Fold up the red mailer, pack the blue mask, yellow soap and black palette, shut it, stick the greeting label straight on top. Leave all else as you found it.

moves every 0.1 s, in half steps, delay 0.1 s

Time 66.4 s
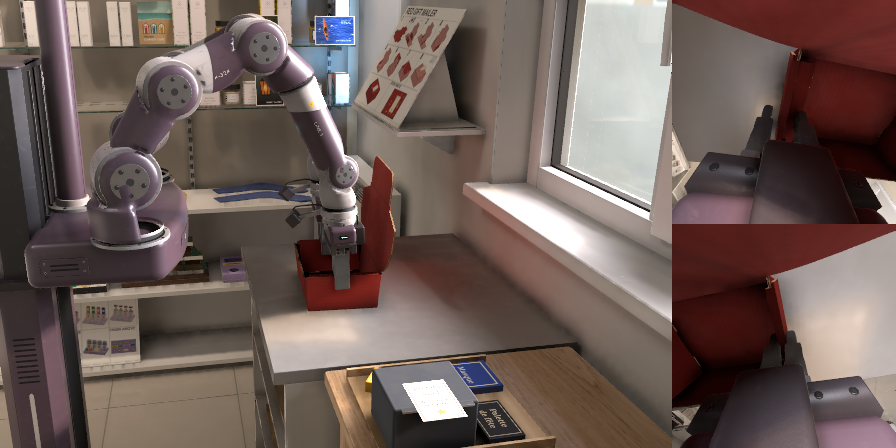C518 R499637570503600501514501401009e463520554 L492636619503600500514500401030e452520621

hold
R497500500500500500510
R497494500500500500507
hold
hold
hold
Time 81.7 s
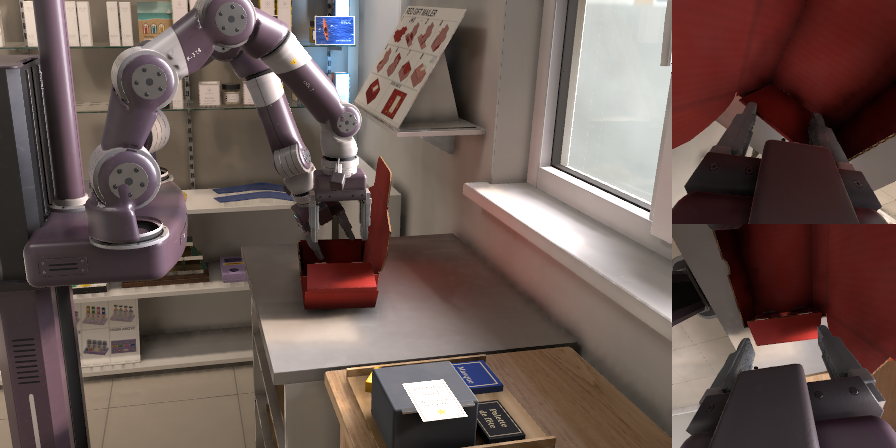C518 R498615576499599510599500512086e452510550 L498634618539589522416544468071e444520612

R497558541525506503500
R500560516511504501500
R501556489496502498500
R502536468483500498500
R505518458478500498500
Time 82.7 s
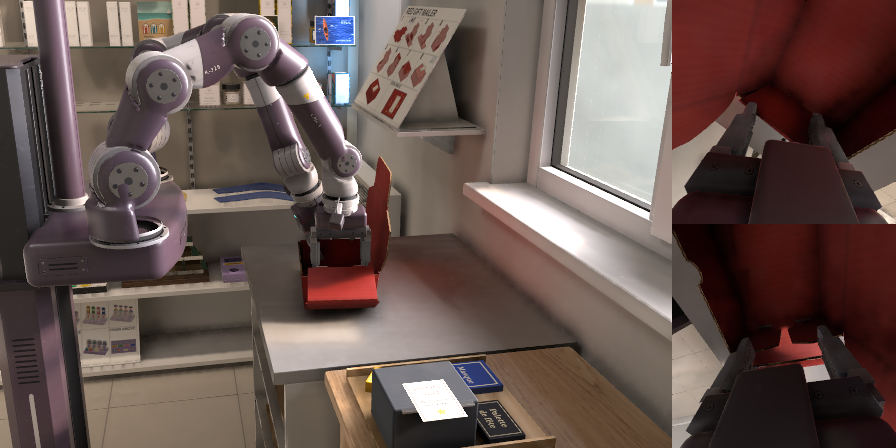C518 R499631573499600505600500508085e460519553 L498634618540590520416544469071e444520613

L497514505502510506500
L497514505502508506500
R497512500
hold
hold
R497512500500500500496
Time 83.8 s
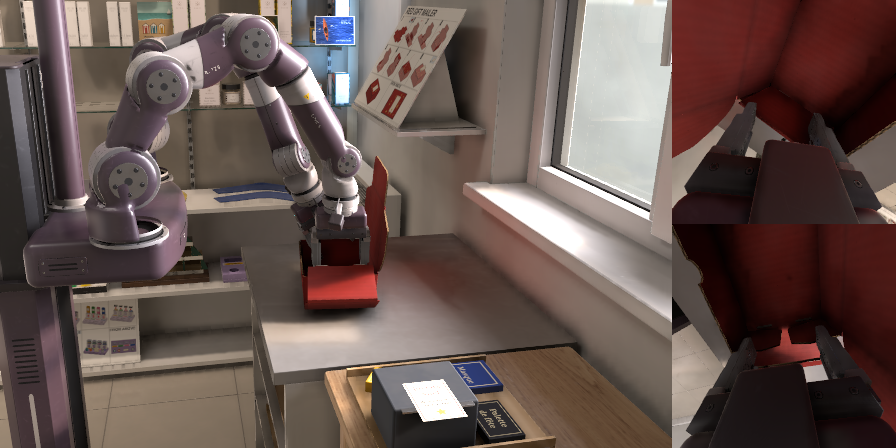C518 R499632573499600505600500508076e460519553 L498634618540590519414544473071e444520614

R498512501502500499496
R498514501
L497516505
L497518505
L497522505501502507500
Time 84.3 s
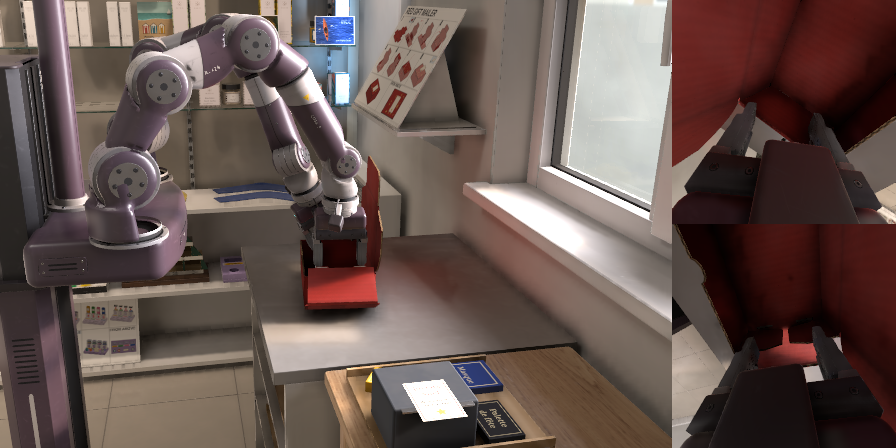C518 R498632573499600506600500508073e460519553 L498634618540590519414544473071e444520614

L497524505
L497526505
hold
hold
hold
R501520502 L497518505
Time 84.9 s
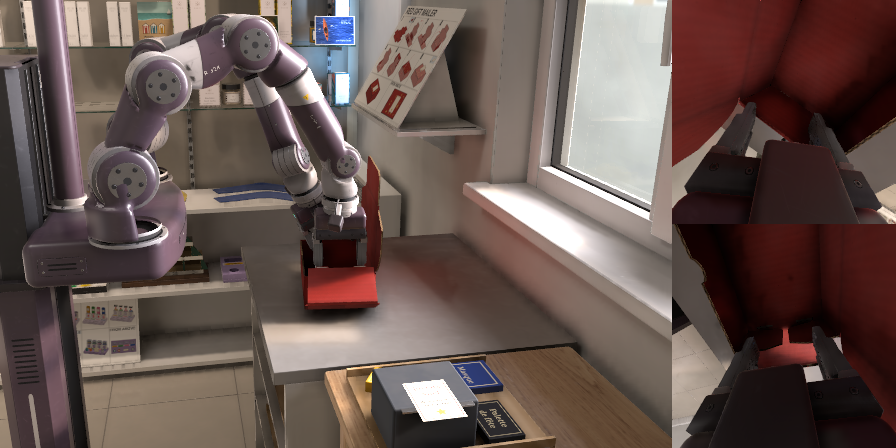C518 R498632573499600506600500508073e461519553 L498634618540589520415544473071e444521613

R501524502 L497512505
L497506505499506508500
R500524500 L498502507501506507500
L498504507502506506500
L498504507
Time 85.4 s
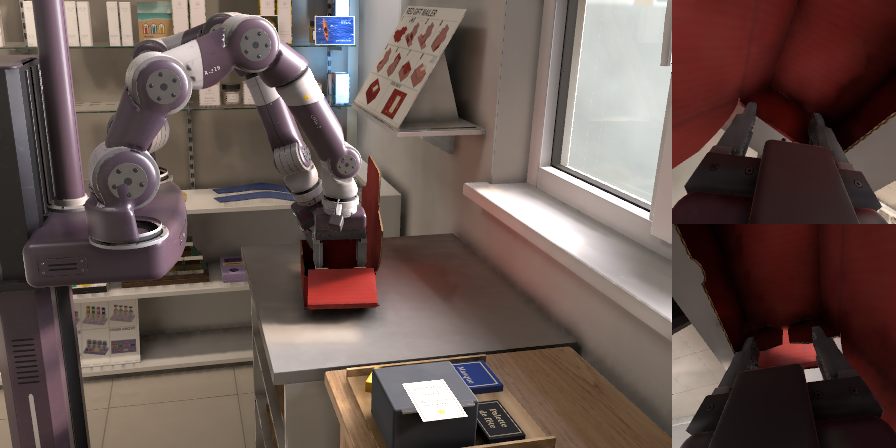C518 R498632573499600505600500508072e460519553 L497633618539590519413543475070e444520614

L498504507503504503500
hold
hold
L498510507
L498516507
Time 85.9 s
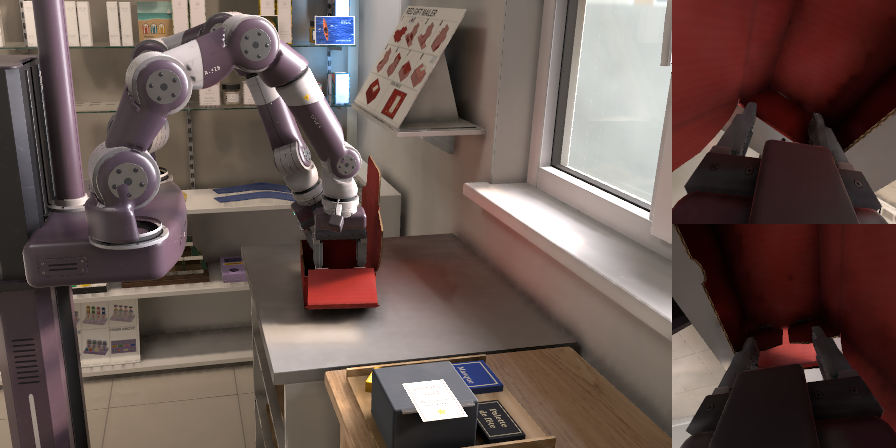C518 R498632573499600506600500508072e460519553 L497633618539590518413542476070e444520614

L498522507
L498526507
L498526507
hold
hold
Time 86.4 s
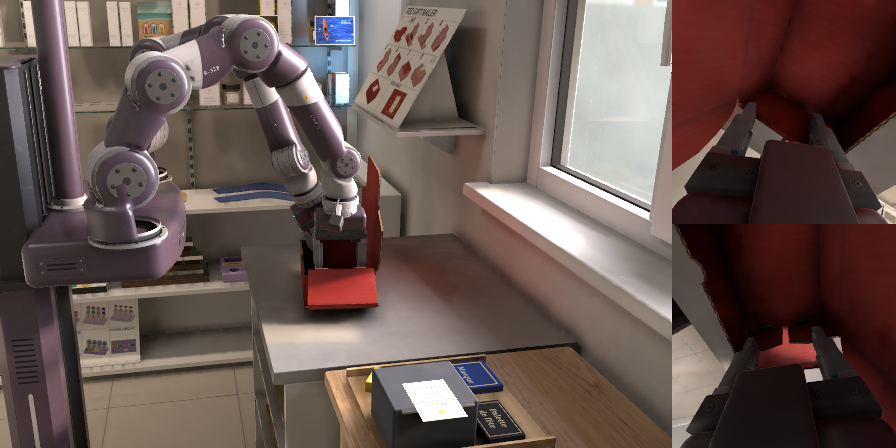C518 R498632573499600506600500508072e461519553 L497634618541589519413544477071e444521614

hold
L498506501499502506500
L497492497498498501500
L498484501489478496500
L500484510478454492496
L498494514472444494500
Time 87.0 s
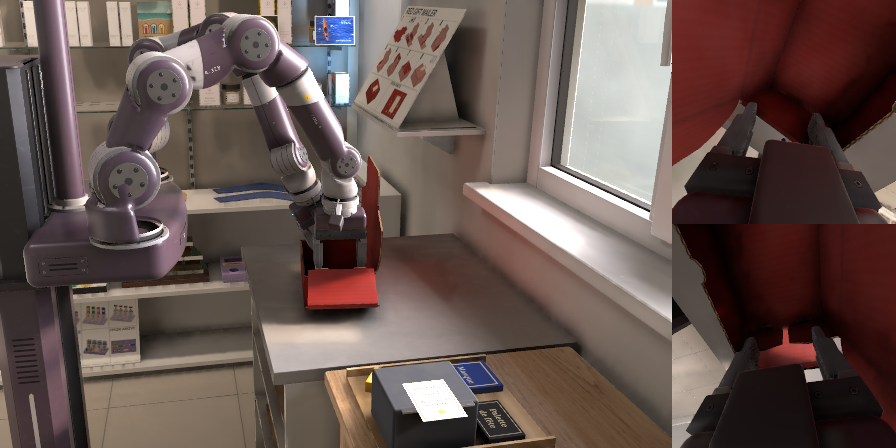C518 R498632573499600505600500508072e461519553 L497632618541589519418545464070e441519614

L500500513472442497491
L499506511473442504500
L498510510472444510489
L497512505472444513500
L495512504473444514490
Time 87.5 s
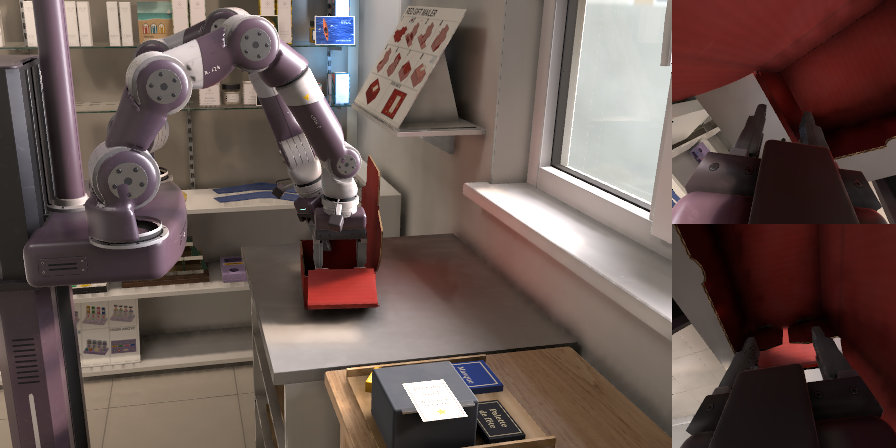C518 R498632573499600505600500508072e460519553 L496632621529594515451528417046e448517618

L496512501475444517500
L497510497478444520490
L498510494478442520500
R500524500 L497508493479446519500
L499504496486466511500
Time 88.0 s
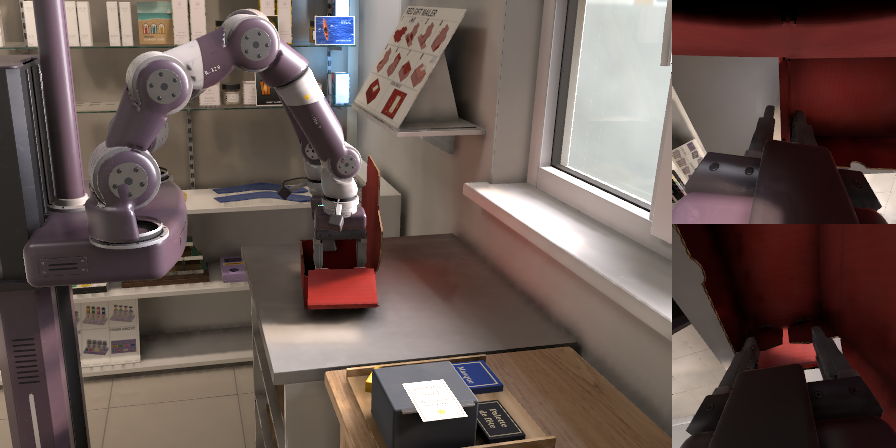C518 R498632573499600505600500508072e460519553 L495635621507600504499504400026e454520621

hold
L502502499
hold
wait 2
L503500500
L506502501
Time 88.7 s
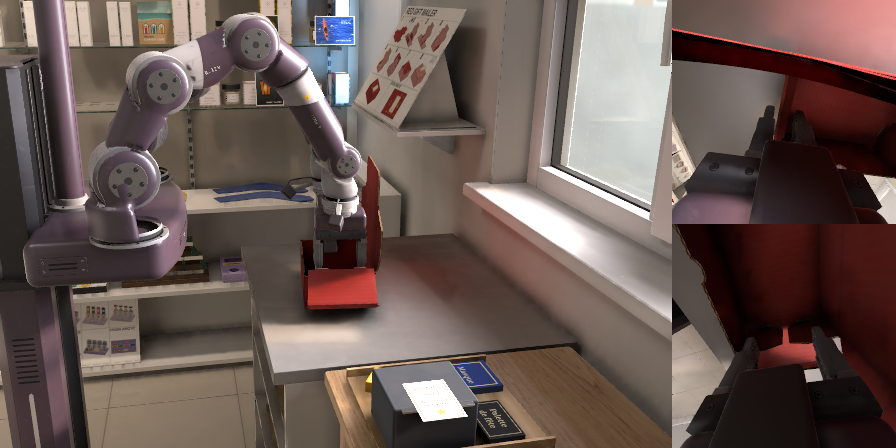C518 R498632573499600505600500508072e460519553 L494635620504600500508500400026e454520622

hold
hold
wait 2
R500522500 L502500499501500502474
R500512500
R500496500 L503500500500502500500
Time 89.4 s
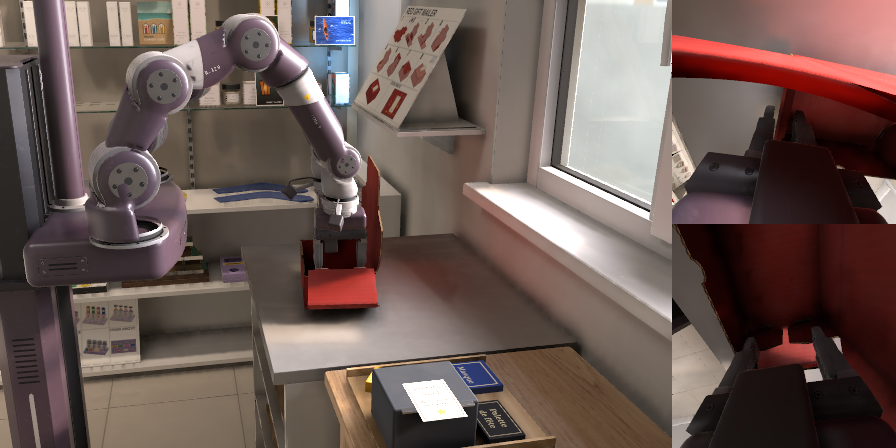C518 R498632573499600505600500508072e460519553 L495636621503600501508500400009e454520622

R498472514516502500500 L502504499
R494448528527506502500 L499506498
R495436519525528506500
R497436503520552512495
R499452486515564519500
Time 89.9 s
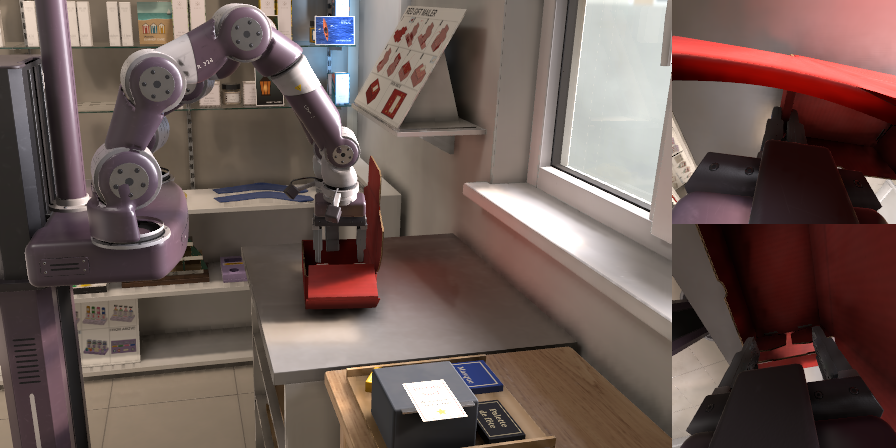C518 R498621577499598520600503493069e455512547 L496636621503600501507500400008e454520622

R500472474512566521500
R502488470513564523500 L497506500
R502496468514562524496
R501502466514562524500
R501504466514564524497
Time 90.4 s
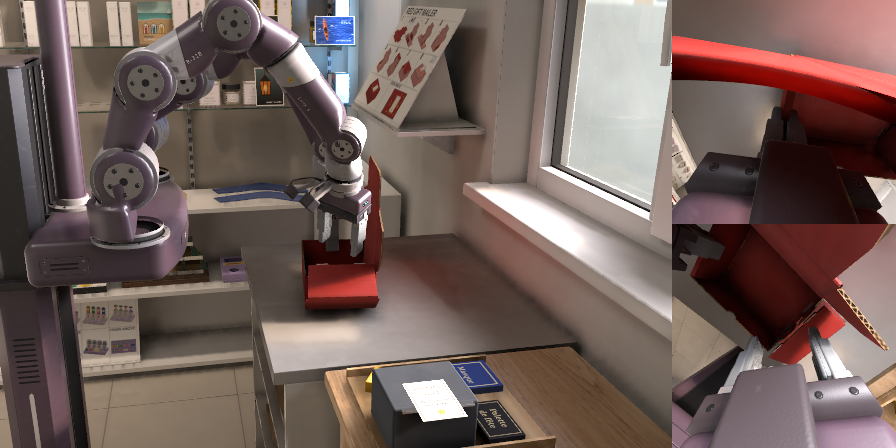C518 R499616569495594535575526440063e456511539 L496636621504600500507500400008e454520622

R501504466514564524500
R501504466513562523500
R501504466513562523500
R501502469513558520500
R499500480508536514500
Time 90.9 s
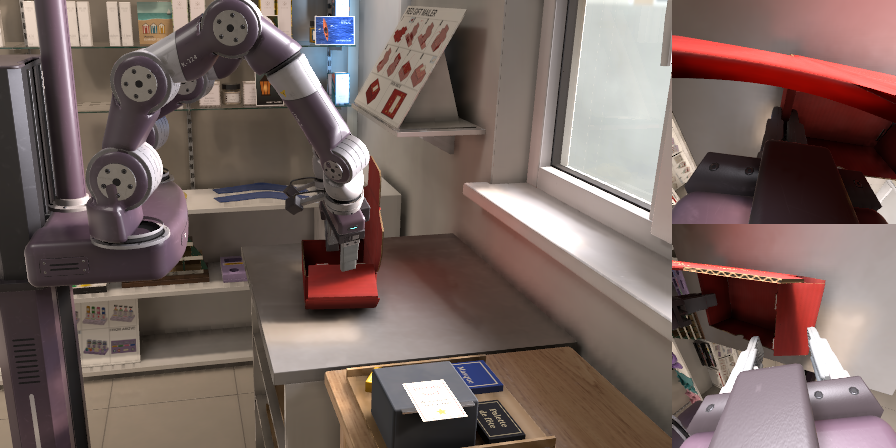C518 R500617560500587548521547414060e457512531 L496636621504600501508500400008e454520622

R499500493
R500500500500502500500
hold
hold
hold
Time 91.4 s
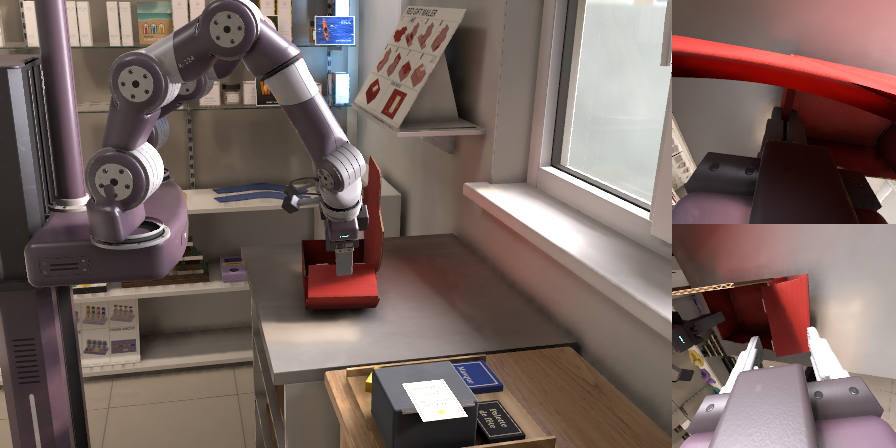C518 R500617558502586551510550414060e457512530 L496636620504600500508500400008e454520622

hold
hold
R496498501
hold
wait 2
R503532485500500500495
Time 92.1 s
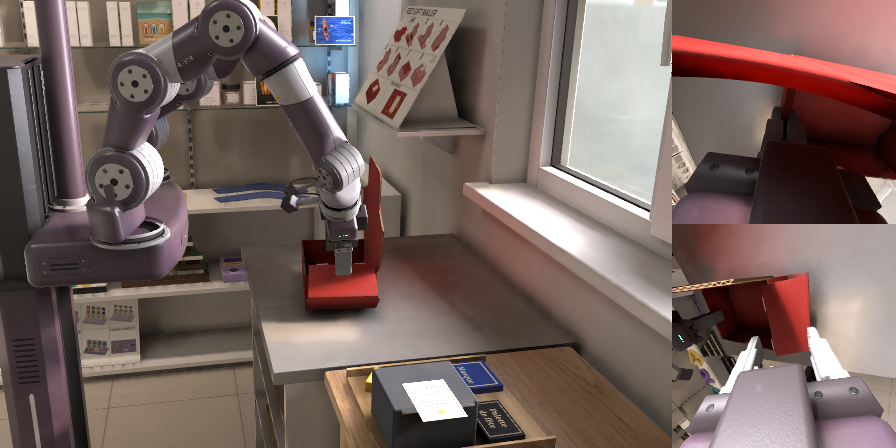C518 R500617558502586551510550414060e456512530 L496636620504600500508500400008e454520622

R505566468500500503490
R506582462
R502578468
R498552494502502499500
R496522524503502497500
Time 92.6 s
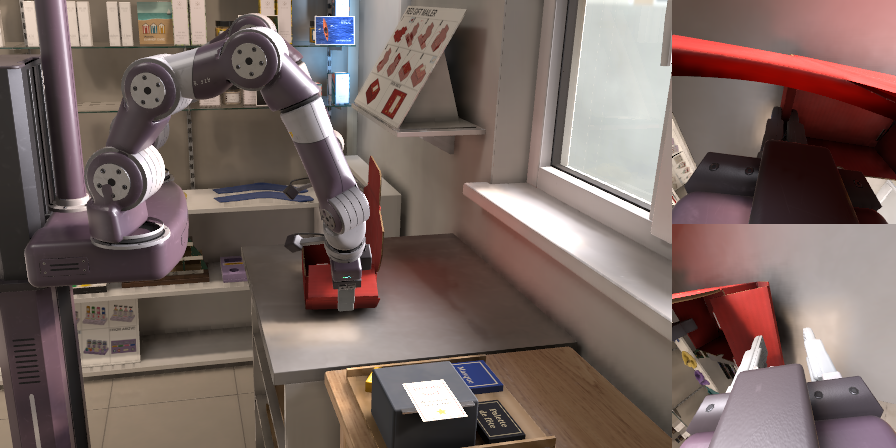C518 R501635551501586552509551415050e467524525 L496636620504600501508501400008e454520622

R495496542507500497500
R496482549511500494510
R493480552507500497500
R493484552
R493488552
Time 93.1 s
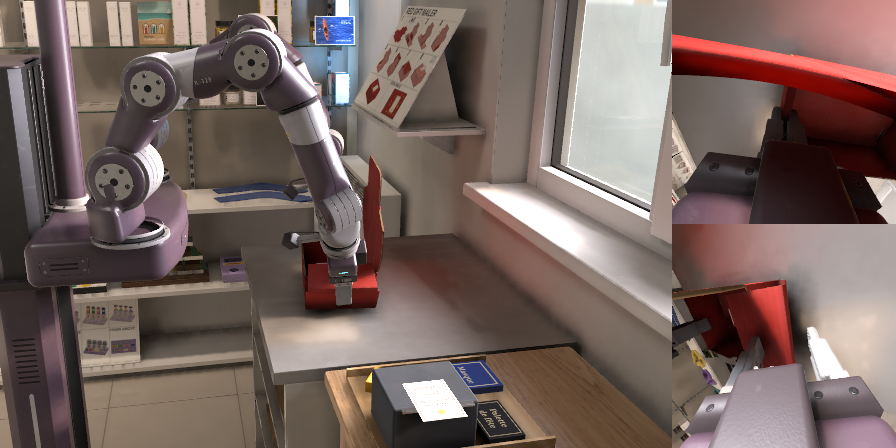C518 R500632564503583556510555417060e465523531 L496636620504600501508500400008e454520622

R491490553502500499500
R491494553
R495498548
R498500527500500500500
R499500506498500501491
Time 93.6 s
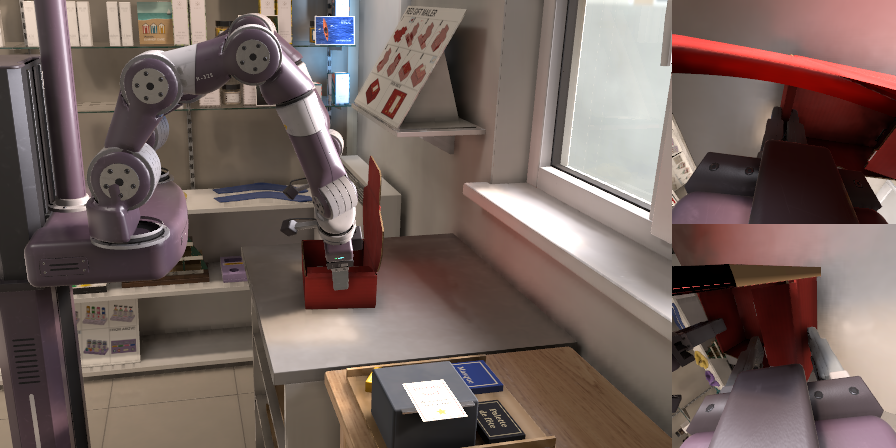C518 R498632576504583556510555417061e463522539 L496636620504600500508500400008e454520622

R499500496498500501500
R501500494498500501491
R499500493497500503500
R501500494494500502491
R499504496483502501500
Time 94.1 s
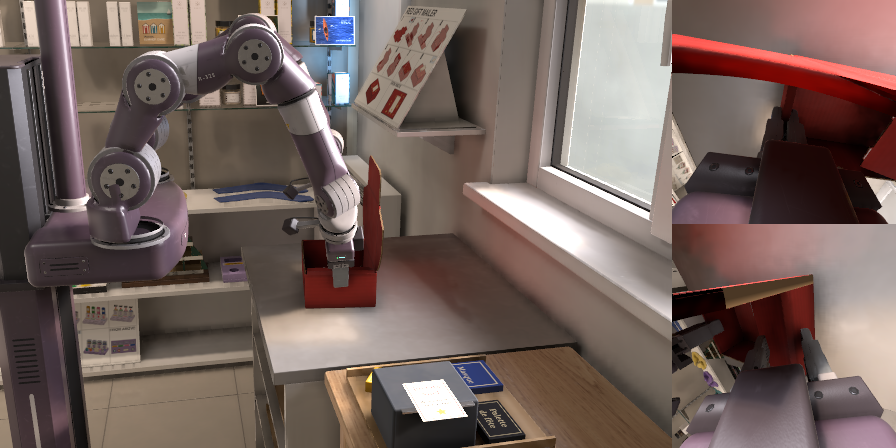C518 R499632574502585553509553416036e464522538 L496636621504600500507500400008e454520622

R500506497472502500494
R499508498464502500500
R499508498462502500492
R500508497462502500500
R500506497463502499495
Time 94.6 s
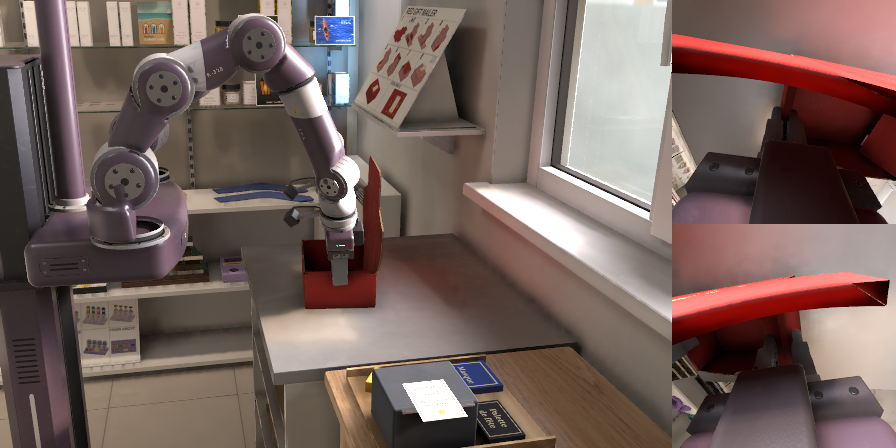C518 R499634573502597524508524403022e464518548 L496636621504600501507501400008e454520622

R501504492465502498500
R502502490466502496500
R502502493476500496500
R501502494490500498500
hold
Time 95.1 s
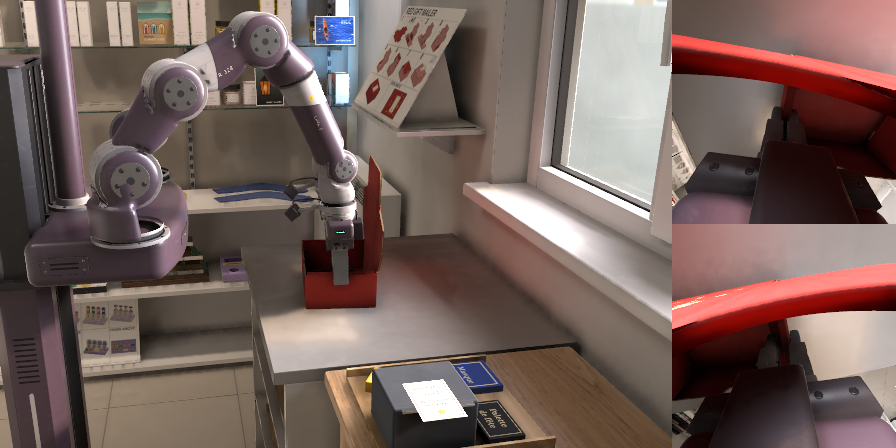C518 R499635571504600500507500400018e463518555 L496636621504600500508500400008e454520622

R500500497500500500494
hold
hold
hold
R499500498500500500494
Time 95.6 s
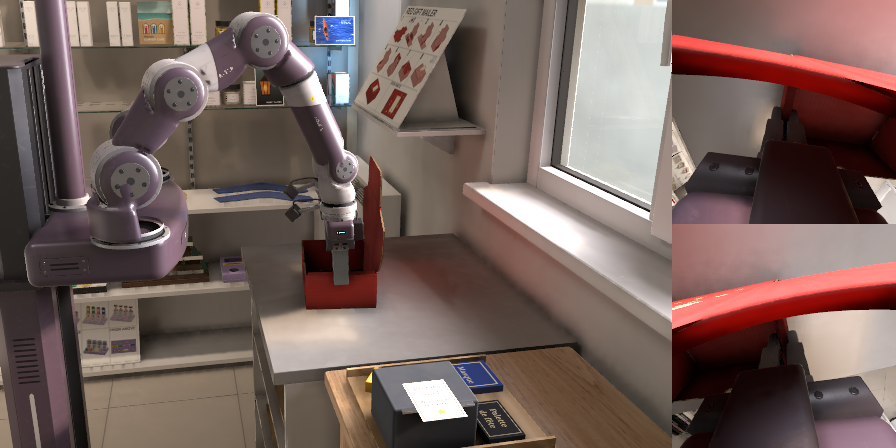C518 R499635571503600501507500400013e463518555 L496636620504600500508500400008e454520622

R499500498500500500494
hold
hold
R499500498
R499502498
R497506497
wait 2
R499512496
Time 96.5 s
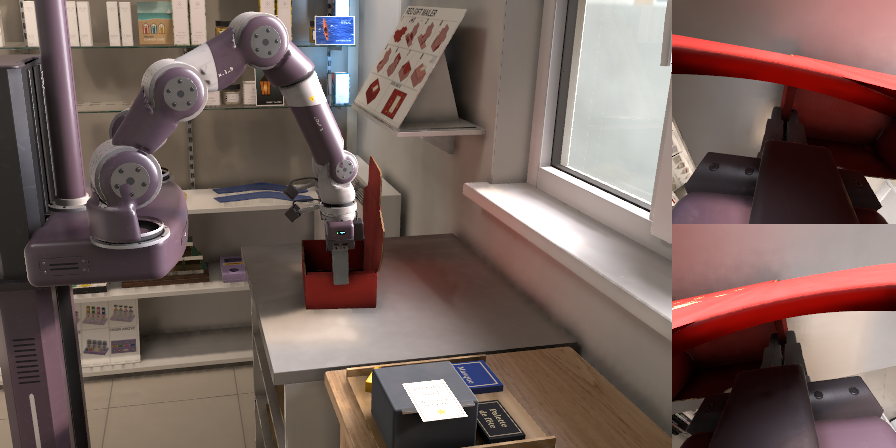C518 R499635571503600501507501400008e463518555 L496636620504600500508500400008e454520622

R499516496
R498522494
R499526493
R498524494498500501495
R498520494
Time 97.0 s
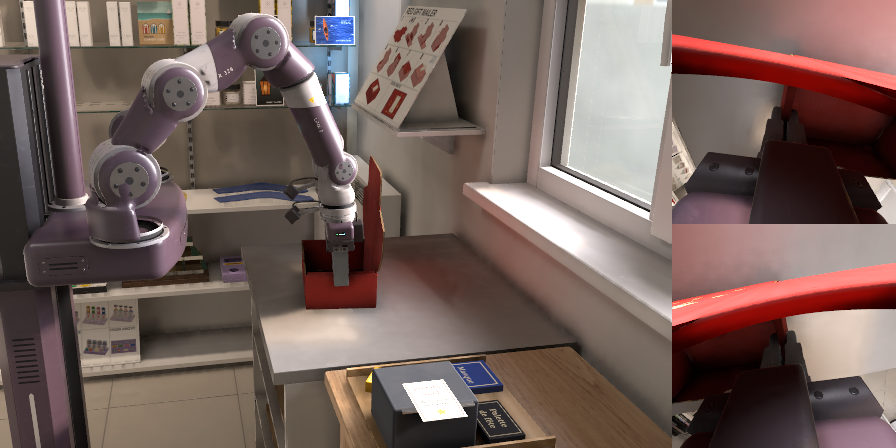C518 R499636571504600501507501400009e464519555 L496636620504600500508500400008e455521622

hold
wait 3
R498524494
R498528494
hold
hold
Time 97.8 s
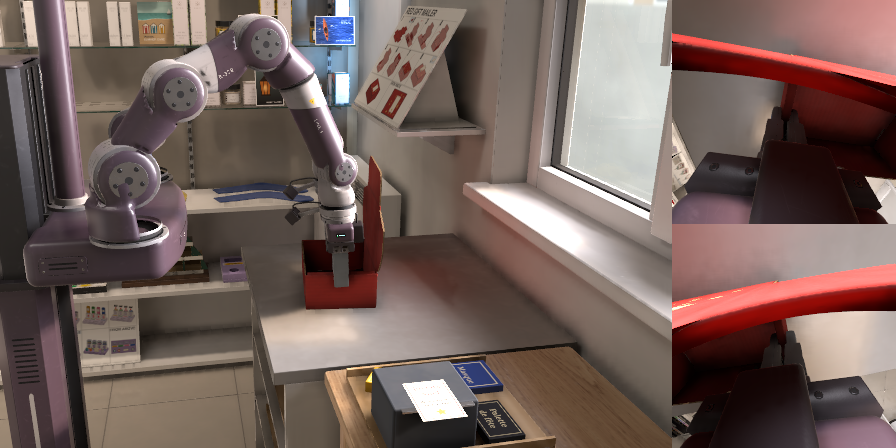C518 R499636571504600501507500400008e464519556 L496636620505600500508500400008e455521622

R498528494
hold
hold
R498528494500502503506
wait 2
R498522494500500500500
R498522494
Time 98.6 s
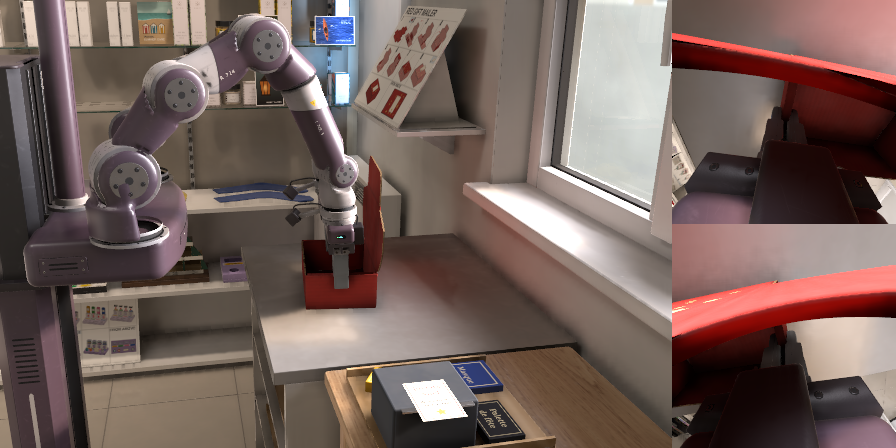C518 R499637571503600501507500400010e465520556 L496636620505600500508500400008e455521622

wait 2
R498524494
R498526494
R498528494
R498526494
R497516497
R496506498500500500519
R497498500
